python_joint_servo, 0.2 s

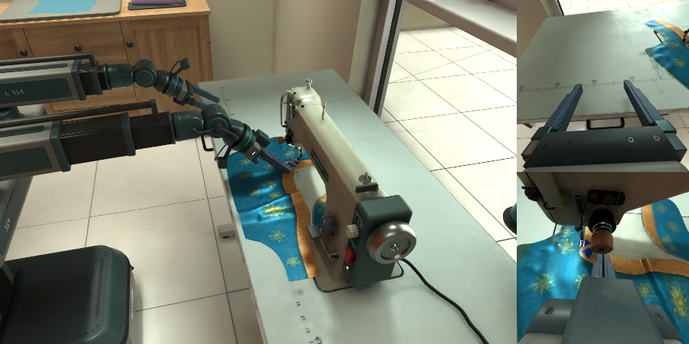R joints -3 116 67 -7 -44 9, 806 -145 778, 73 -4 -68, -5 -100 0, 1. L joints 0 25 2 1 -33 -1, 677 170 811, 84 0 -55, 0 -100 0, 80. Torso joints 452. Camera 549 -919 1407, 18 76 -62, 97 -23 0
right.servo_j([-0.059, 0.116, 0.067, -0.116, -0.759, 0.157])
right.gripper.move(0.001)
left.servo_j([0.002, 0.025, 0.002, 0.011, -0.577, -0.009])
left.gripper.move(0.080)
torso.move(0.452)

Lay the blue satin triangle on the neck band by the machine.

right.servo_j([-0.059, 0.116, 0.067, -0.116, -0.761, 0.158])
right.gripper.move(0.019)
